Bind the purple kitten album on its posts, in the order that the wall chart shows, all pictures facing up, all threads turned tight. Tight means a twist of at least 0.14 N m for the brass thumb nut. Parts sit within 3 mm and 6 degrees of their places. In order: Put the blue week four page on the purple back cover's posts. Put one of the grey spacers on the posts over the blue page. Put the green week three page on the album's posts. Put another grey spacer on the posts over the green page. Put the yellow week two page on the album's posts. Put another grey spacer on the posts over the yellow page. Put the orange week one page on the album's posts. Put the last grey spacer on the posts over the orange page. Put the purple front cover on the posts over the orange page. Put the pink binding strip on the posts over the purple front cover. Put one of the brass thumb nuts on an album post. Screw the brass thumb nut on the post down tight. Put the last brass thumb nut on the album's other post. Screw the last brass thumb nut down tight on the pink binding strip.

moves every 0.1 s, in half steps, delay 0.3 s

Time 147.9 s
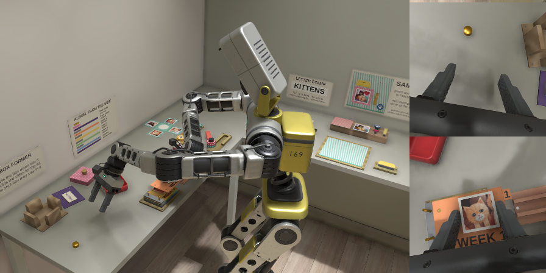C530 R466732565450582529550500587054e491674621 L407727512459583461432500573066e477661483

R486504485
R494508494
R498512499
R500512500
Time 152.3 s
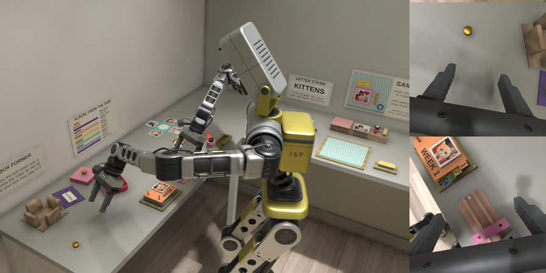C530 R481727594461585465434500575107e531659674 L407727512459583461432500573066e477661483

R525504538501462498500
R524516536503462499500
R524528533503466499500
R518526524501476498500
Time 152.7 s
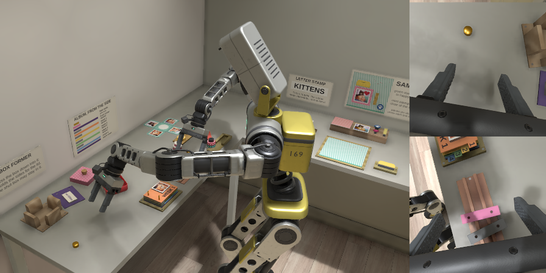C530 R487728602472586457416501555107e544659679 L407727512459583461432500573066e477661483

R510516514500486500500
R503506507502492501500
hold
hold
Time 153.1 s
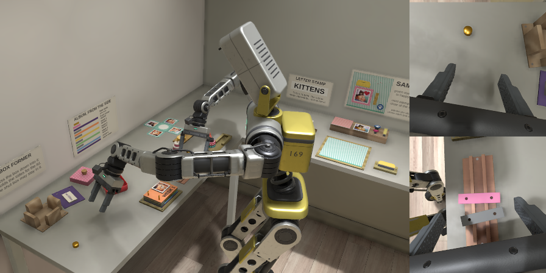C530 R491732608482586453407501536107e551661680 L407727512459583461432500573066e477661483

hold
R501504498500500500493
R501512498
R500528500
R500542500
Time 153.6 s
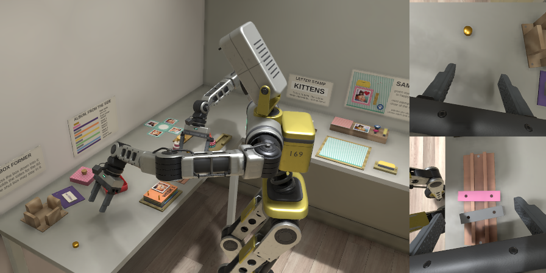C530 R491733609483586453406500534107e551661680 L407727512459583461432500573066e477661483

R500546500e485518497 Le498500499
R500544500
R500532500
R500518500
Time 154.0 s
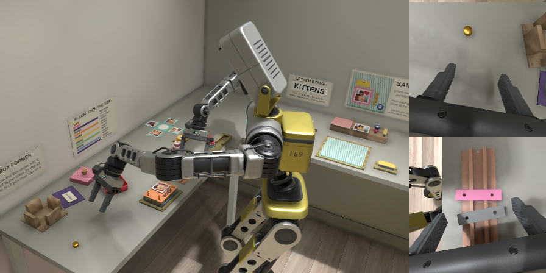C530 R491738609483586453406500534100e549662680 L407727512459583461432500573066e477661483

R500506500
hold
hold
R500500500501500498485
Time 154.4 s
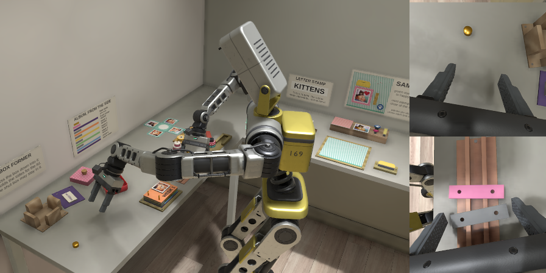C530 R491745609483586453406500534100e547665679 L407727512459582461432500573066e477661483

hold
hold
hold
hold
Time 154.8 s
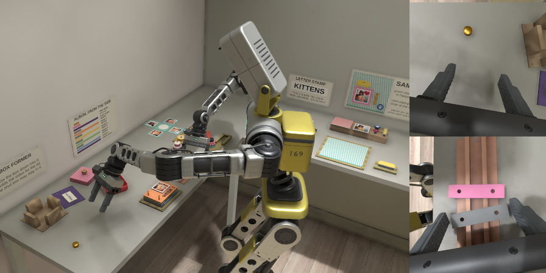C530 R491746609483587453406500534088e546665679 L407727512459583461432500573066e477661483

hold
R500488500
R500472500
R498444496
R493422488500502500500
R481426463500504500500
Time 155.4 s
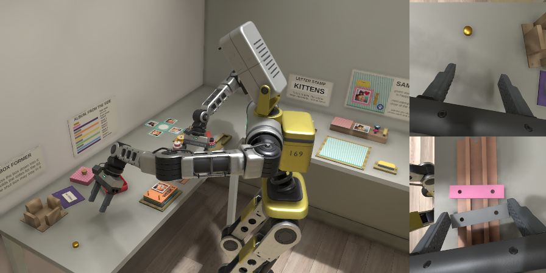C530 R491744609484587453406501534088e547665679 L407727512459583461432500573066e477661483

R466446436500506500500
R454472418500506500500e401478467
R450490410499508502500e392478456
R449498408499508502500
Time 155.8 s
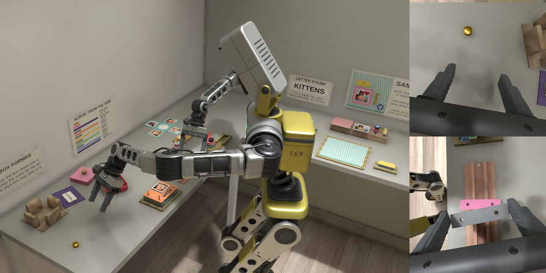C530 R488729603482587454407500536088e547662679 L407726512459582461432500573066e477661483

R450500406500508500500
R447500406500508500500
R447500406499510502500
R447500406497510501500e426498421
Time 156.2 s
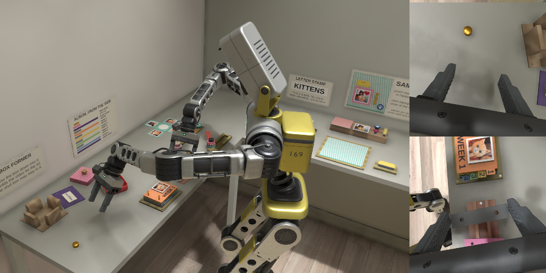C530 R477727583480587455409500541088e525657670 L407726512459582461432500573066e477661483

R449502408497508501500e433500416
R450516413500508500500e442510415
R455530421500508500500
R466530443
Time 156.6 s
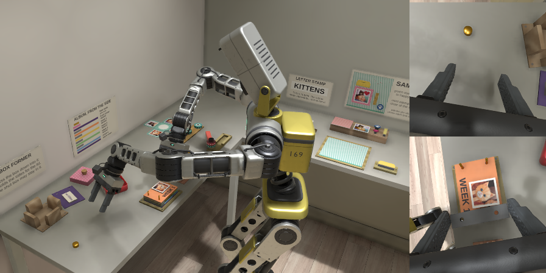C530 R466727563477587456412501547088e505657653 L407727512459582461432500573066e477661483

R481520468499502502500
R491510489
hold
hold
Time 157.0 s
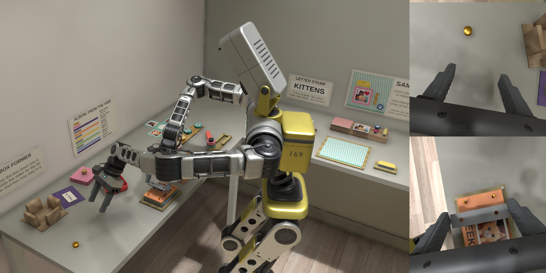C530 R457732548476587457414501550088e495661636 L407727512459583461432500573066e477661483

hold
R494502491502500501500
R488504482
R486506481502500501500
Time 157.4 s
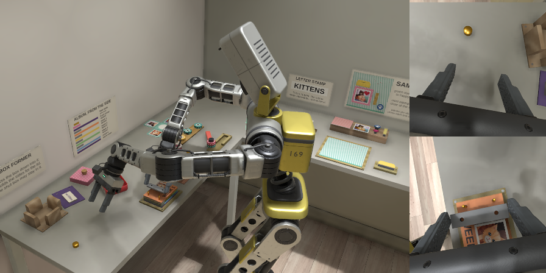C530 R457733547475587457414500551088e494662635 L407727512459583461432500573066e477661483

R487506484
R492508490
R498512496
R499514502
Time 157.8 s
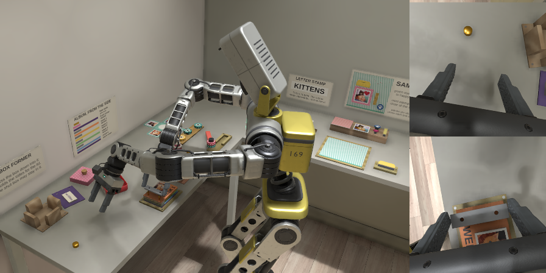C530 R454734544474587458414499551088e493663631 L407727512459583461432500573066e477661483

R500512500
R500508500
hold
hold
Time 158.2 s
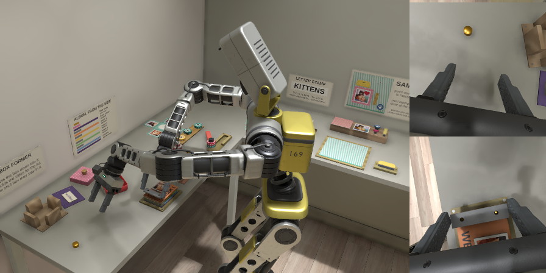C530 R454736543474587458414499551088e492664629 L407727512459583461432500573066e477661483

R500504500
R500510500
R500514500
R500512500500500500511
R500508500
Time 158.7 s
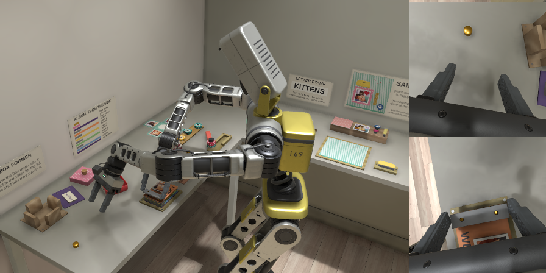C530 R454737543474587458414499551088e492665629 L407727512459583461432500573066e477661483

hold
hold
hold
hold
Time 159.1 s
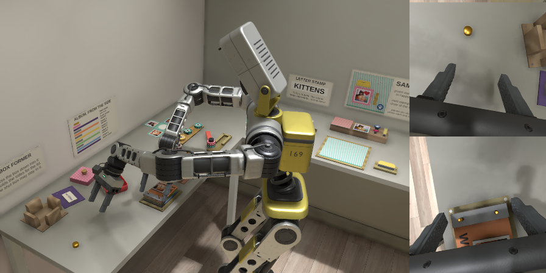C530 R454740543474587458414499551099e492667629 L407727512459583461432500573066e477661483

R500488500
R501472503
R503450514
R504438529500502500500e512454532
R506452555500504500500
